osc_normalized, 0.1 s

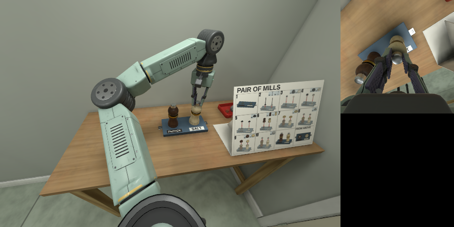R 661 -217 1022, 0 0 -100, -57 -82 0, 24. Base. Head -9 41. Camera 239 -13 1339, 74 -12 -66, -16 -99 0

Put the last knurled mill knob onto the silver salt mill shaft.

[0.000, 0.000, 0.000, -0.001, -0.002, -0.068, 0.43, 0.000, 0.000, 0.000, 0.000, 0.000]
